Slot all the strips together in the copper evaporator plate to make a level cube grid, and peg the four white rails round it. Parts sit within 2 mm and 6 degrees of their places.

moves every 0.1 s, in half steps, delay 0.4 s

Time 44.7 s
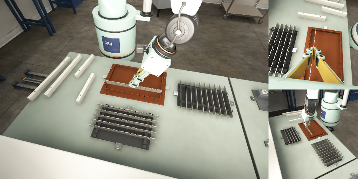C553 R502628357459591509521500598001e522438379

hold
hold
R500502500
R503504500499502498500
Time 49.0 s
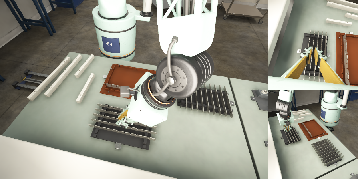C553 R491624305460591512523497597013e506450360

hold
hold
hold
hold
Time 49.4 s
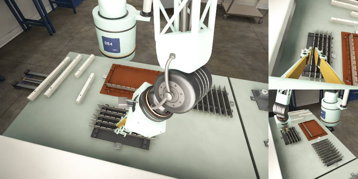C553 R490628300459591510522499598013e506455356

R500510500
R500522500
R500526500
R500522500
R500512500
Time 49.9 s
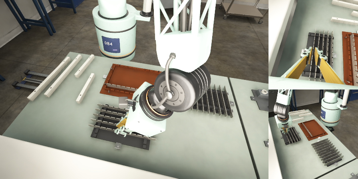C553 R490628300459591509522500598013e506455356

hold
hold
R500500500500500500487
hold
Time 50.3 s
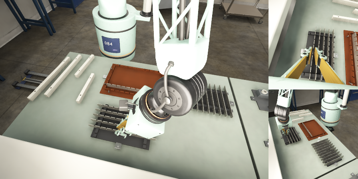C553 R490633300459591509522500598013e507458354

R500500500
hold
hold
hold
